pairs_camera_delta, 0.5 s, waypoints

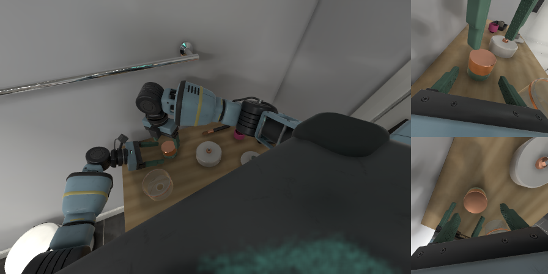R -156 18 587, 0 62 79, 92 30 -24, 86. L -204 67 635, 84 -6 54, 42 72 -56, 86. Base. Head -30 52. Camera 581, 0 -61 -79

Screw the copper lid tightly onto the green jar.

R: position x=+18 y=+11 z=-57 rotation rx=-0.1 ry=+0.1 rz=+0.0 | L: position x=-23 y=-16 z=-37 rotation rx=+0.0 ry=+0.2 rz=+0.0 | base forward=+0 left=+0 turn_left=+0.0
